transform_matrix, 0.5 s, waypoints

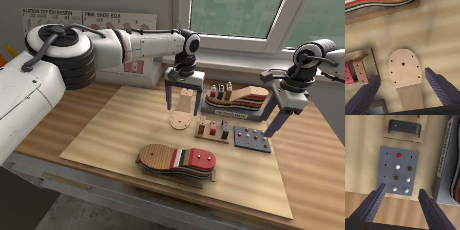R 562 -257 81, 0 0 -100, 100 -7 0, 73. L 593 58 80, 0 0 -100, 14 99 0, 100. Base. Camera 150 15 481, 70 13 -70, 19 -98 0
right matrix: 0.066 0.998 -0.003 0.562 0.998 -0.066 -0.002 -0.257 -0.002 -0.003 -1.000 0.081; gripper: 0.073
left matrix: -0.990 0.139 -0.005 0.593 0.139 0.990 -0.002 0.058 0.004 -0.002 -1.000 0.080; gripper: 0.100
base: 0.000 0.000 0.000

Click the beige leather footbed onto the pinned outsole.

right matrix: 0.075 0.997 0.001 0.562 0.997 -0.075 0.002 -0.257 0.002 0.001 -1.000 0.081
left matrix: -0.998 0.058 0.001 0.604 0.058 0.998 -0.001 0.062 -0.001 -0.001 -1.000 0.068; gripper: 0.103
